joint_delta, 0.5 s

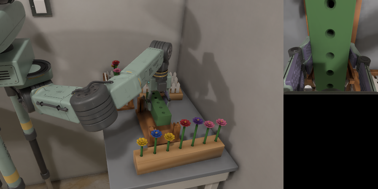R joints 60 108 -81 110 -71 91 -39, 683 -18 120, 3 0 -100, -100 -1 -3, 58. Torso joints 604. Camera 432 -716 662, 21 81 -55, 97 -23 3

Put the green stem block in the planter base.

R499461442532442453516494
